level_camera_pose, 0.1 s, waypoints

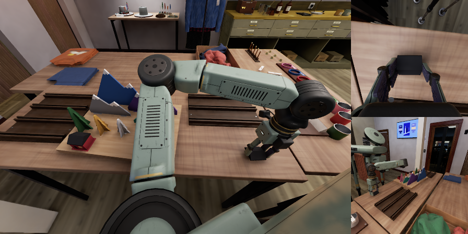R 303 431 229, 0 100 1, -100 0 -5, 57. Base. Camera 1308, 0 73 68, 100 0 0
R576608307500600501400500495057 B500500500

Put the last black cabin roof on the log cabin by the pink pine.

R576603307500600500400500496046
